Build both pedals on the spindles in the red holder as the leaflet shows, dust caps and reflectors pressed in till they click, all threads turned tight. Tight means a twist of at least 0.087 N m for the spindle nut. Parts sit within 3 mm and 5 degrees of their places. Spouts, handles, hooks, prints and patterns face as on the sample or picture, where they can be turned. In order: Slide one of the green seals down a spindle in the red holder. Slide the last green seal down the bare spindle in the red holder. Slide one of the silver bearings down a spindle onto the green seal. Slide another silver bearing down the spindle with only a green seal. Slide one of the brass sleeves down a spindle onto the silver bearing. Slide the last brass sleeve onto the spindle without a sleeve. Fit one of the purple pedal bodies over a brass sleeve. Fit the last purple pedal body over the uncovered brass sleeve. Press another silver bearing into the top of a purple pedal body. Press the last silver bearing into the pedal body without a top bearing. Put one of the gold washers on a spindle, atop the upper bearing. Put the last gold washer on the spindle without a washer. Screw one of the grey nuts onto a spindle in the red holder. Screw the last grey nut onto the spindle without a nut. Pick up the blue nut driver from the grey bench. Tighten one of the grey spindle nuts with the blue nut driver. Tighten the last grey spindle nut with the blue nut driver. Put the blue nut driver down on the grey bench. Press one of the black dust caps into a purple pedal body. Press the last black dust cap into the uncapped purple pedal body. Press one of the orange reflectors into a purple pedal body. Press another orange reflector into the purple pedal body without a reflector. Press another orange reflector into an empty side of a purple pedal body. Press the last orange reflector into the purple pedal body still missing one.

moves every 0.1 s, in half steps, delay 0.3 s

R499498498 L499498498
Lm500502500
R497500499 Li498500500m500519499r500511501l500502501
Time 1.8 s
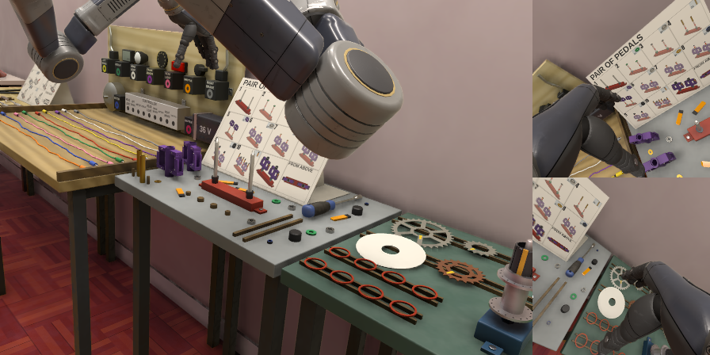C517 R528521444500600500570500571096t515488623i521606624m504606625r487607622l472604602e521514361 L458520539500600500430500429096t515512623i521394624m504394625r487393622l472396602e383521506

L497500499i496500500m500544485r500542494l502524507
Li495500500m501556462r502564467l506554496
Lm502543456r503552448l507562468
Li498500500m502519468r502525453l504539454
Lr501504475l501512464
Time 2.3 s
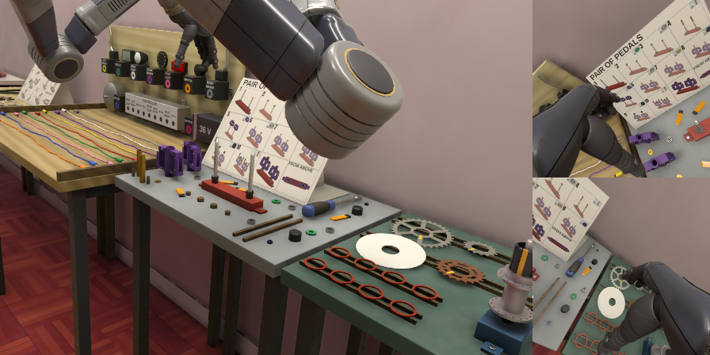C517 R528521444500600500570500571096t515488623i521606624m504606625r487607622l472604602e521514361 L458520539500600500430500428081t515512623i518394624m504437610r488435615l474421609e383521506

Lm501501494l500500485
Lm500500495r500500497l501500497
Rm500498500 Ll501500498
Ri498500500m500481499r500489501l500498501 Ll501500498
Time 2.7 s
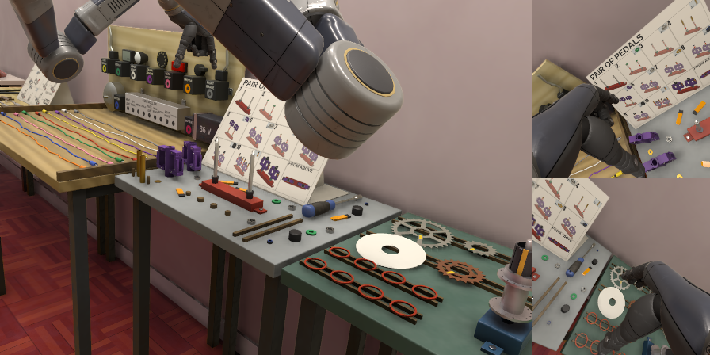C517 R528521444500600500570500571096t515488623i521606624m504606625r487607622l472604602e521514361 L458520539500600500430500428072t515512623i516395624m506456578r490460568l478461563e383521506

Ri496500500m500456485r500458494l502476507
Ri495500500m502444462r502436467l506446496 Ll500500498
Rm502457456r503448447l507438468
Ri498500500m502481468r502475456l504461454
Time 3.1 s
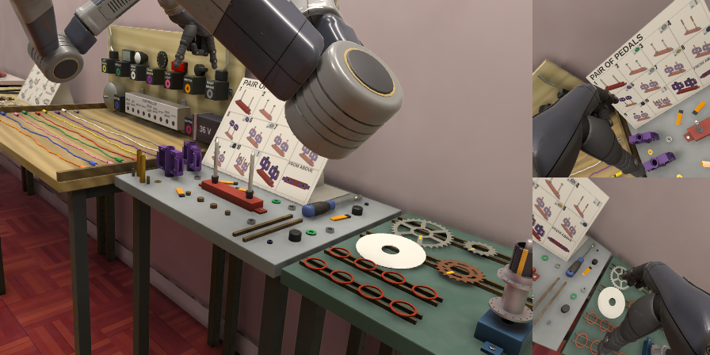C517 R528521444500600500570500571093t515488623i519606624m504585623r487592623l472598605e521514361 L458520539500600500430500428072t515512623i516395624m506456574r490460566l479461561e383521506

Rr501496478l502488462
Rm500499494
Rt500501500i499499500m500500495r500501495l501500494 Lt500499500i500501500
R498500496t500509501i499491501 L497500497t500491501i500509501
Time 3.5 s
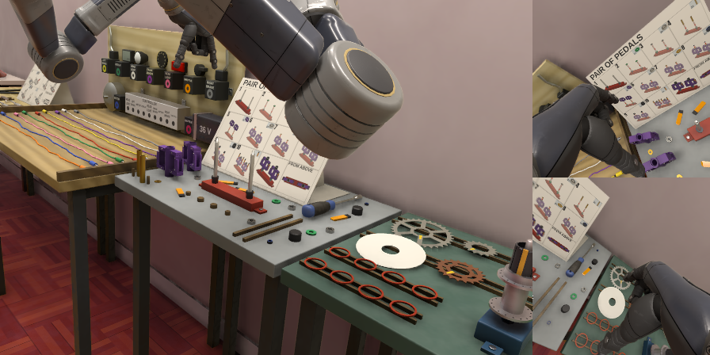C517 R528521444500600500570500571072t515488623i516605624m506544579r490540571l478539566e521514361 L458520539500600500430500428072t515512623i516395624m506456574r490460566l478461560e383521506

R497504493501496502500t500512501i500489501 L493504494497504499500t500489501i500511501
R497510488502492506500t500514499i500485496 L487510488495508498500t500486500i499515497
R498514484503490507500t500512494i500487490 L481514484494510496500t500488495i500514490
R497518477504486509500t500513487i501485483 L476520479491514495500t500487487i501515483
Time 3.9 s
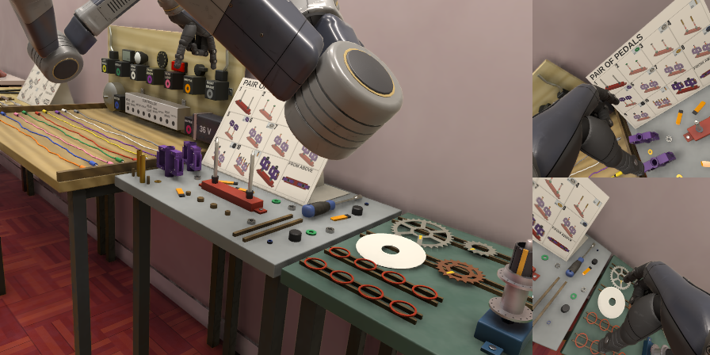C517 R528522444499600500569501572060t515495624i515597625m506544574r490540567l479539560e521514360 L457521538500600499429499429060t515505624i516403625m506456574r490460566l478461560e383521505

R496522474506482510500t500512484i501489486 L473524476490518496500t500488484i501511486
R497526471506482510500t501511488i501490492 L470526475489518494500t501490487i501510492
R498526473505482511500t501509495i500498500 L470526475489518494500t501490494i500505499
R498526473505482513500t501507497i501495498m500500498r500500498l500500499 L470526475487520495500t500493497i500505498m500500499r500499499l501500499
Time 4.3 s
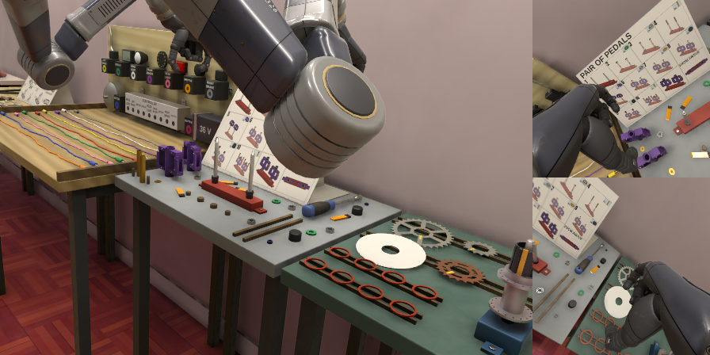C517 R527526440492600503561503579033t516512613i516578609m506544574r490540567l479539560e514519353 L453525534503600492422497437034t516488613i516422610m506456574r490460566l478461560e379526500

R498526473505480513500t500504499i500496500m501500500r500500499l500501500 L470526475487520495500t500499499i500503500m500501500r500499500
R496526474505480511500t500502499 L469528476487518495500t500498499m500500501
R496526474505482511500t500501500i500498501m500500501l500500501 L470528475490518496500t501498500m500500501
R497526471505482513500t500501500e473508483 L471528477490520496500
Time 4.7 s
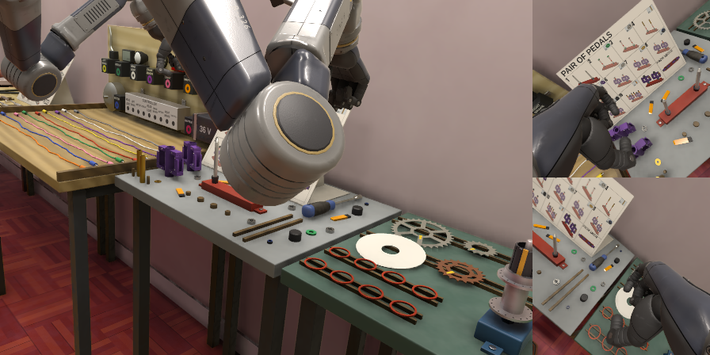C517 R527532434482598505549504587021t517522606i517572607m506544573r490540565l479539559e504525347 L447531528506598483414496450022t516479607i517429607m506457574r490460566l479461559e375531492

R497526471505482513500t500502499i501496498 L470528475487520495500t500498499i501505498m500500499
R498526473505482511500t501509497i502489496m500500497r500500498l500500498 L470526475487518495500t500491497i502511496m500500497r500500497l500500498
R496526474505480511500t501500500i500501500m500499500r500500501l501500500 L470526475487518495500t500497499i500503499m500500499r500500499l499500500
R496526474505480511500m500500501r500500501 L471528477488520496500t500501501i499496502m500500501r500500501l500500501
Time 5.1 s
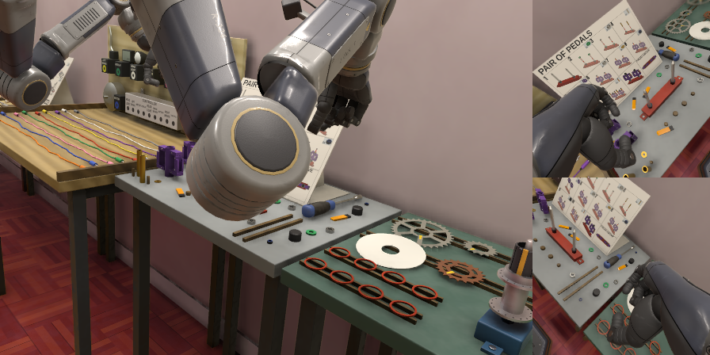C517 R526538428473596506536504593018t516523606i517569607m506544574r490540566l478539560e498527344 L441537523506596473407496463019t517477606i517430607m506457575r490459566l479461559e372535484

R498526473505482511500m500500502l500500501 L471528477490518496500r500500502
R496526474505482513500 L470528475489518494500e492506480
R496526474505482513500 L472526475487520495500
R496524476505482511500 L473524476490518496500
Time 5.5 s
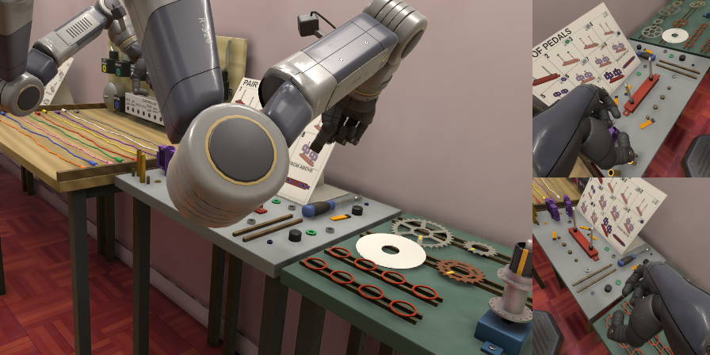C517 R525544423464593505521503598017t517524606i517569607m506543574r490540566l479539560e494529342 L434543518506593464403497477016t517475606i517431608m506457574r490460566l479461559e372538479

R498522479504484509500 L476522479490516496500
R498516484503488507500 L481518486492512497500e487498495
R497510488502492504500t499500500 L487512490495508498500e483496501
R497504493501496502500 L491506495e489498500
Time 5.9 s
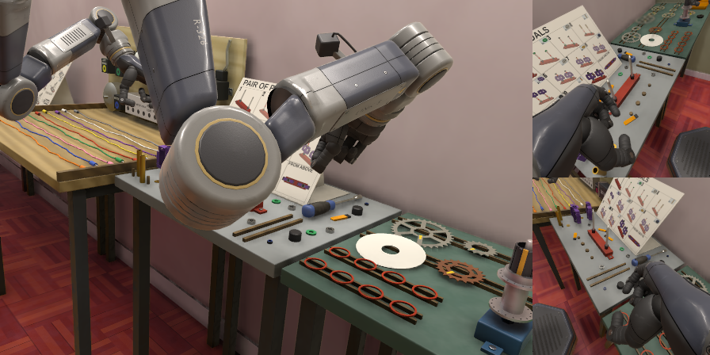C517 R524549418455589503508500600018t518524606i517570607m506543574r490540566l478539560e493529342 L429549512504589455400500490018t517476606i517430608m506457575r490460566l479461560e371539475

hold
hold
hold
hold
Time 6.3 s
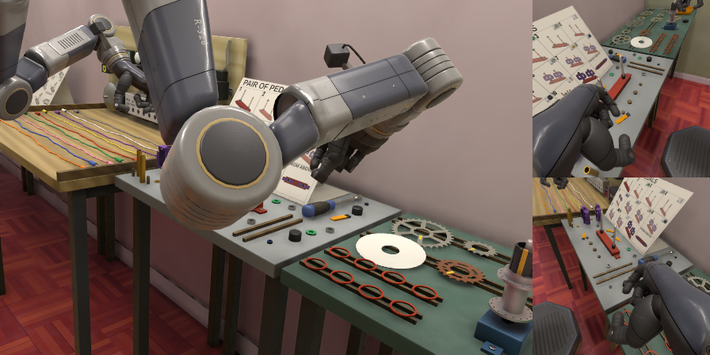C517 R524551416453588502504500600018t517524606i517570607m506543574r490540566l478539560e493529342 L427551511503588453400500494018t517476606i517430608m506457575r490460566l479461560e368539475

hold
R497498499 L497498497
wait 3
B503504501
B511514503
B521527505
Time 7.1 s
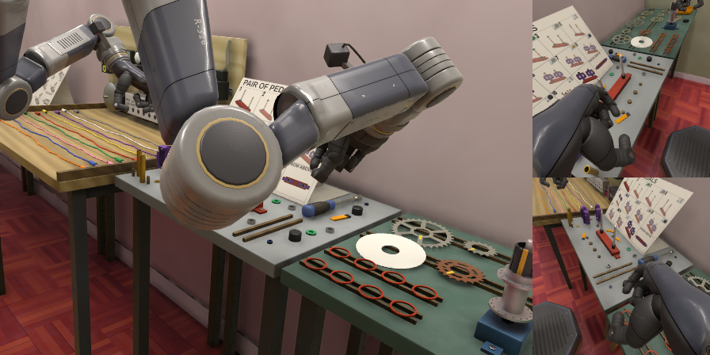C517 R524550416453588502504500600018t517524606i517570607m506543574r490540566l478539560e493529342 L427551511503588453400500494018t517476606i517430608m506457575r490460566l479461560e368539474

B528536507
B530538507
B526534506
B518523504
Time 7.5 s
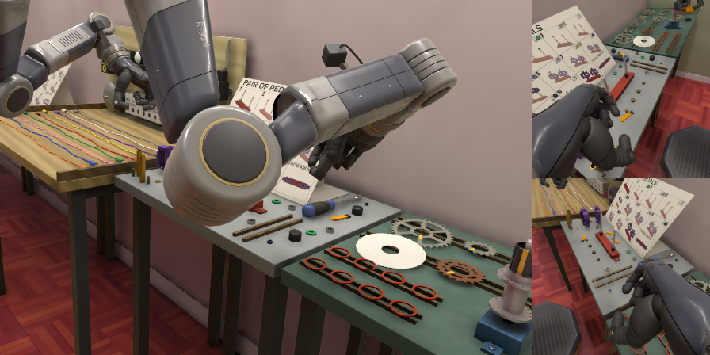C517 R523550425453588502503499600018t517524606i517570607m506543574r490540566l478539560e492529356 L425550519504589454400500493018t517476606i517430608m506457575r490460566l479461560e365539487

B507510502
hold
hold
hold
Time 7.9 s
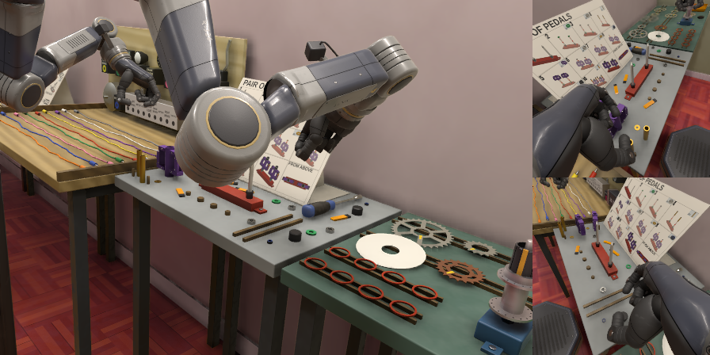C517 R519550447453589500501501600018t517524606i517570607m506543574r490540566l478539560e491529370 L420551540505588452400500491018t517476606i517430608m506457575r490460566l479461560e362539499

hold
hold
hold
hold
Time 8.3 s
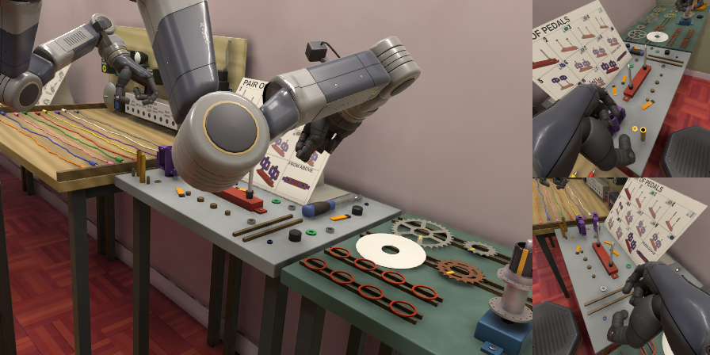C517 R520550443453588501501499600018t517524606i517570607m506543574r490540566l478539560e491529370 L420550535504589454400500491018t517476606i517430608m506457575r490460566l479461560e362539499

hold
hold
R502510504500500496500
R507522512499500492500
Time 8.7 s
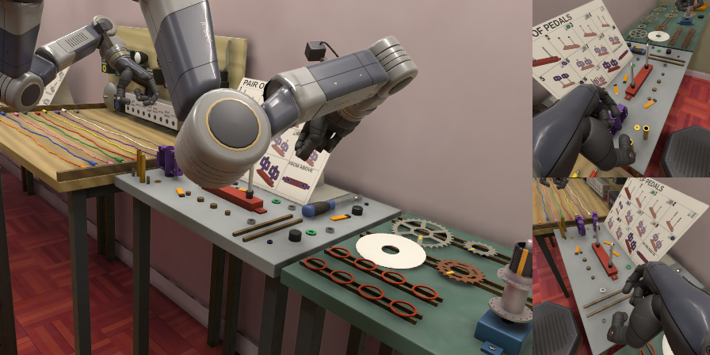C517 R519550445453588501501500600018t517524606i517570607m506543574r490540566l478539560e491529370 L420551537504588453400500491018t517476606i517430608m506457575r490460566l479461560e362539499

R512540523498502486500
R517560530500504478500
R523576534499504472500
R527584539498504468500e484516519
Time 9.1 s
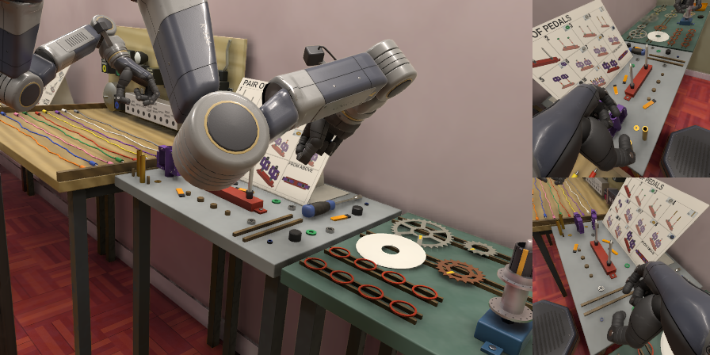C517 R521554446457590500502500600018t517524606i517570607m506543574r490540566l478539560e490530371 L420551537504588453400500491018t517476606i517430608m506457575r490460566l479461560e362539499

R528588542500504468500e485516521
R526588543500504468500
R523580540499504470500
R520568533500502474500
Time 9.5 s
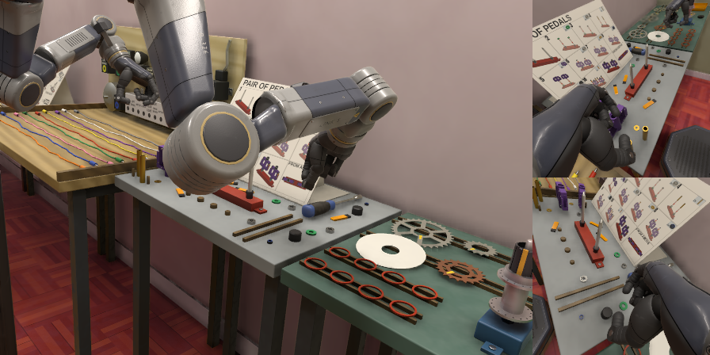C517 R527572455476597500505501600018t517524606i517570607m506543574r490540566l478539560e486534376 L420550537504588453400500491018t517476606i517430608m506457575r490460566l479461560e362539499

R516548524501502480500
R508530514499502487500
R502514506
hold
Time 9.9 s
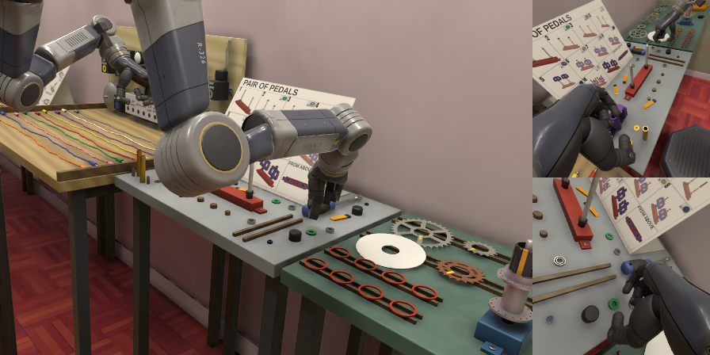C517 R533588463496600500507500600018t517524606i517570607m506543574r490540566l478539560e484537381 L420551537504588453400500491018t517476606i517430608m506457575r490460566l479461560e362539499

hold
hold
R498504501502500499500
R500512504
R500522504
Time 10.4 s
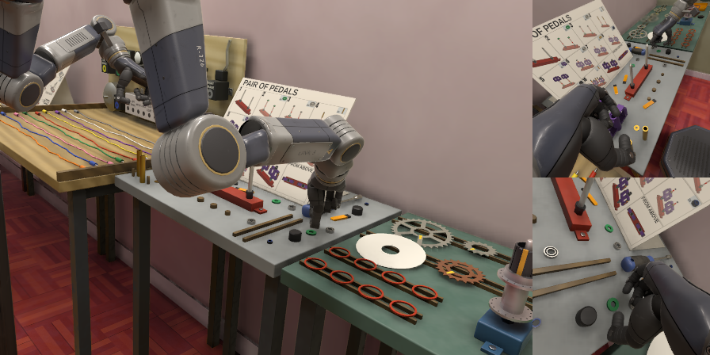C517 R534591464500600499507501600018t517524606i517570607m506543574r490540566l478539560e483538382 L420551537504588453400500491018t517476606i517430608m506457575r490460566l479461560e362539499

R500526504
R498524501
R497518499t500504500i500496500
R499512498t501505500
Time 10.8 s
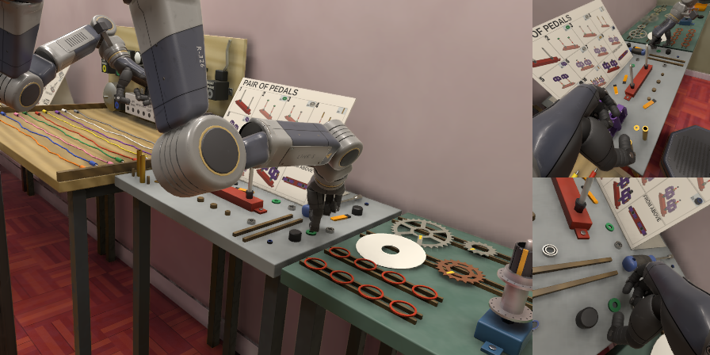C517 R534595466500600500507500600018t517524606i517570607m506543574r490540566l478539560e483538383 L420551537504588453400500491018t517476606i517430608m506457575r490460566l479461560e362539499

R499508498i501495500
Ri501495500
hold
Rt500501500i500496500
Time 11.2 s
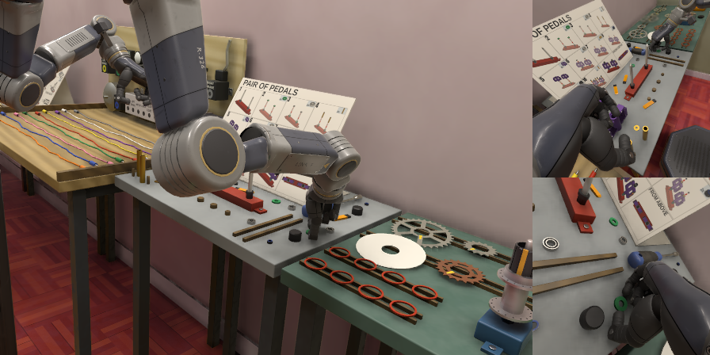C517 R534599466500600500507500600013t517527606i517567607m506543574r490540566l478539560e483538384 L420551537504588453400500491018t517476606i517430608m506457575r490460566l479461560e362539499

Rt500502500i500496500
Rt500499500i500499500
Rt500502499i500497499m500500498r500500498l501500498
Rm500500497r500500497
R499498498t500504499i500496499m500500497l501500497
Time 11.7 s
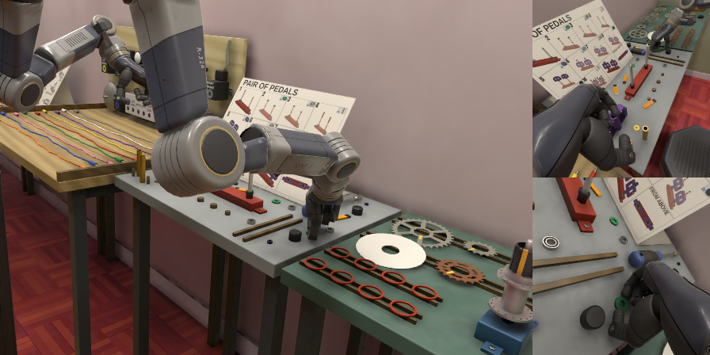C517 R534599466500600500507500600010t517528606i518562608m506543574r490540566l478539560e483538384 L420551537504588453400500491018t517476606i517430608m506457575r490460566l479461560e362539499

R498494501t500504498i501495498m500500497r500500497
R498486501500502500500t500505498i501494498m500500497r500500497l500500498e502498495
R494474502500504500500t500506497i501493497m500500497l500500498e500498494
R490456506500508500500i501492497m500500497r500500497l500500498e491502495
R483440511500512500500t501507496m500500497l501501498e487504499
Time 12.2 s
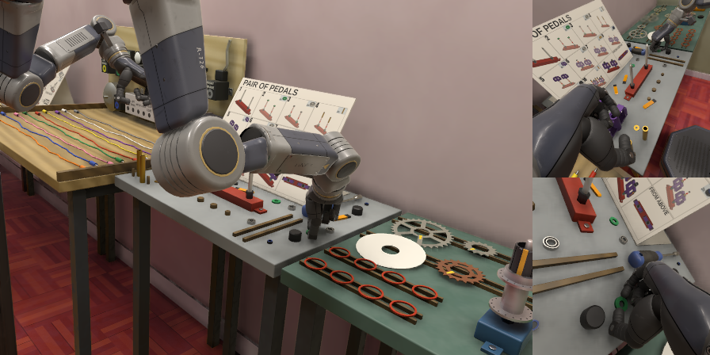C517 R534598466500600500507500600009t518529607i518563608m506543570r490540563l479539557e483538383 L420551537504588453400500491018t517476606i517430608m506457575r490460566l479461560e362539499

R477426518500516500500t501508496i502491496m500500497r500501497l501501498e484506502
R474414521500520500500e488506507
R472408522500520500500m500501497r500501498l500501498e495504509
R470408523500520500500e505502511
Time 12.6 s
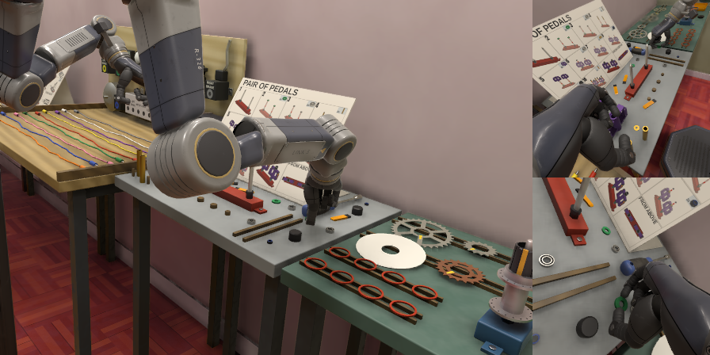C517 R532587468500600500515500599009t518530607i518563608m506544567r490540560l479540554e480539383 L420550537504588453400500491018t517476606i517430608m506457575r490460566l479461560e362539499

R468414526500522500500e515500515
R463424530500522500500m500501499r499501499l500501499e523498519
R455442538500522500500e521500526
R445462546501522502500e517502532
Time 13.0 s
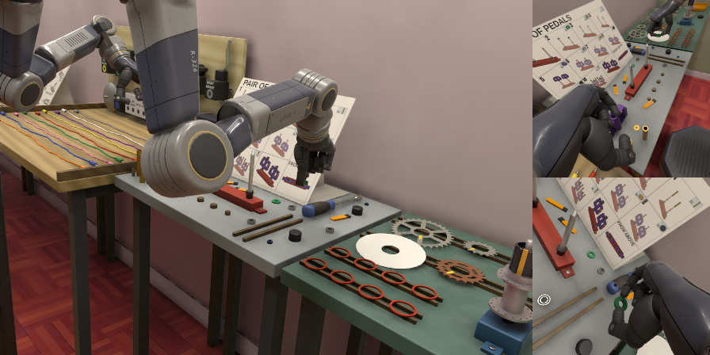C517 R525568473500600500530500595009t518530607i518563608m506544564r490541557l479541552e481540386 L420551537504588453400500491018t517476606i517430608m506457575r490460566l479461560e362539499

R436484554501522502500r500501499e511504539
R431500558502522499500e507504543
R434510555502520499500
R444514547500516500500
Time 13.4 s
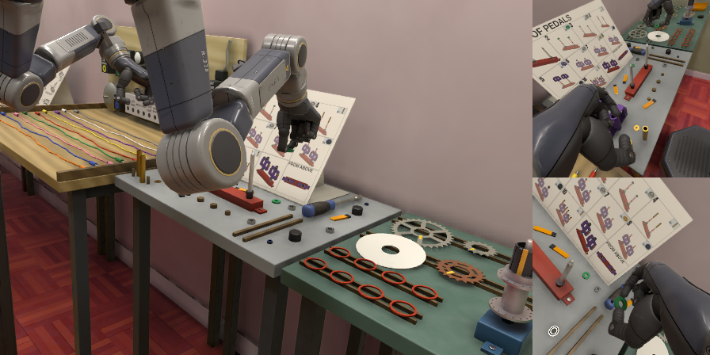C517 R515557483500600500546500589009t518530607i518563608m506545563r490542557l478542551e484540393 L420551537504588453400500491018t517476606i517430608m506457575r490460566l479461560e362539499

R459512532500512500500
R475506519503508501500
R488502507
R496500500500500500500
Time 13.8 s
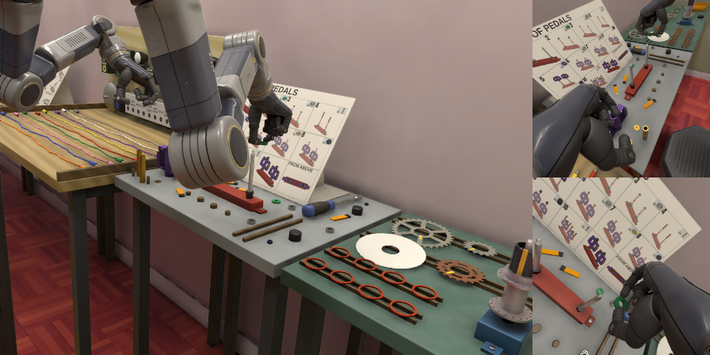C517 R502559494501600500557499582009t518530607i518563608m506545563r490542556l478542551e486540401 L420551537504588453400500491018t517476606i517430608m506457575r490460566l479461560e362539499

hold
R501500497
hold
hold
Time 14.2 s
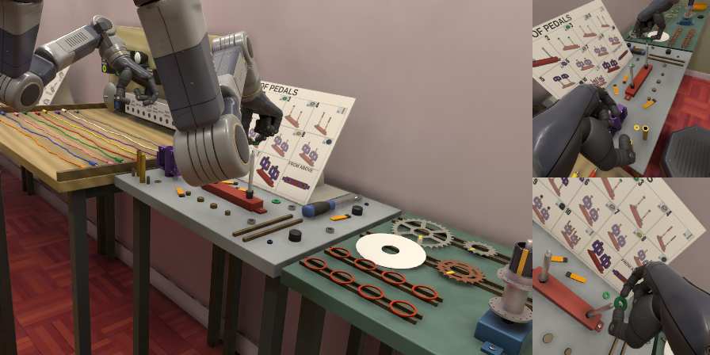C517 R499560496501600501559499581009t518530607i518563608m506545563r490542556l478542551e486540402 L420551537504588453400500491018t517476606i517430608m506457575r490460566l479461560e362539499

hold
R501500497
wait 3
R499500498t500512495i502486493
R497504499499500498500t501515493i503484490
R496508500i503483490
R496512502499500498500t501512494i501487493
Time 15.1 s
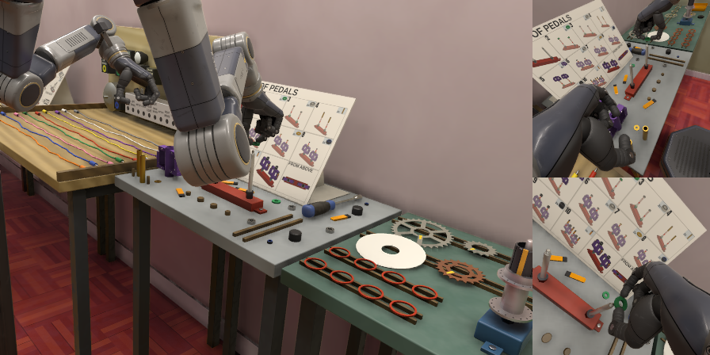C517 R500560496500600501559499581009t518530607i518563608m506545563r490542556l478542551e486540402 L420551537504588453400500491018t517476606i517430608m506457575r490460566l479461560e362539499

R498516501
R497518499t502510495i500490495r500501499
R498516496t502508496i501491496
R499512498
